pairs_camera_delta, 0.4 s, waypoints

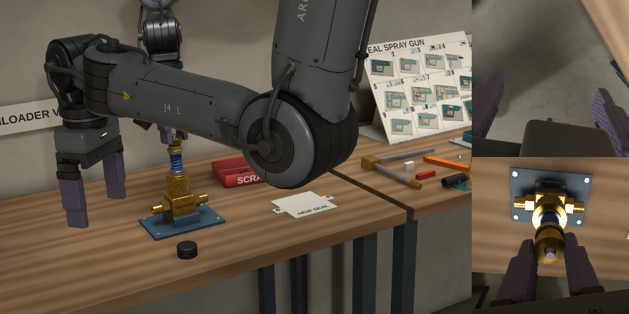R -128 -44 1281, 9 95 29, 74 -26 63, 30. L -201 69 901, 5 94 33, 34 -33 88, 94. Base. Camera 1421, -5 -94 -33

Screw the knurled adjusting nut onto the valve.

R: position x=+0 y=-1 z=+2 rotation rx=+3.1 ry=+47.8 rz=+16.7 grip=-30 | L: position x=+0 y=-1 z=+1 | base forward=+0 left=+0 turn_left=+0.0
